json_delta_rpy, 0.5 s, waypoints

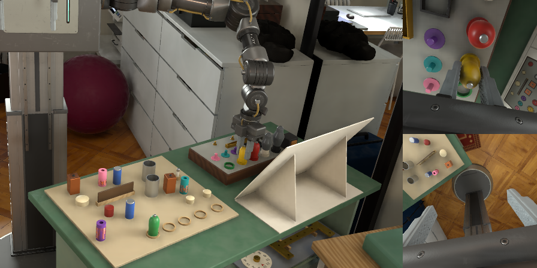R 384 -52 509, 0 0 -100, 0 -100 0, 110. L 375 619 82, -1 0 -100, 94 34 -1, 28. Base. Camera 1734 -133 925, -82 35 -46, 34 93 12

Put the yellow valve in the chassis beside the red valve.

{"right": {"position": {"x": -1.0, "y": -1.3, "z": 0.2}, "rotation": {"roll": 0.1, "pitch": -0.1, "yaw": 0.0}}, "left": {"position": {"x": 0.3, "y": 0.0, "z": 2.6}, "rotation": {"roll": 0.0, "pitch": -0.1, "yaw": 0.0}, "grip": 0.36}}
